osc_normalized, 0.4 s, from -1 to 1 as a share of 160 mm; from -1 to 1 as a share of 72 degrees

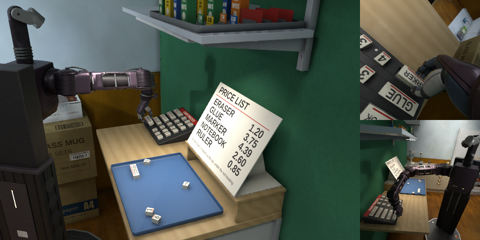R 496 -362 60, 28 -36 -89, -48 75 -46, 22, tips 13 22 104, 20 57 105, 5 57 105, -9 36 47, -18 35 43. Base. Camera -1037 -836 758, 90 17 -40, 19 -98 1

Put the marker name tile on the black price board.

[0.013, -0.014, -0.081, 0.000, 0.000, 0.000, 0.83, 0.000, 0.000, 0.000, 0.000, 0.000, 0.000, 0.000, 0.000, 0.000, 0.000, 0.000, 0.000, 0.000, 0.000, 0.000, 0.000, 0.000, 0.000]
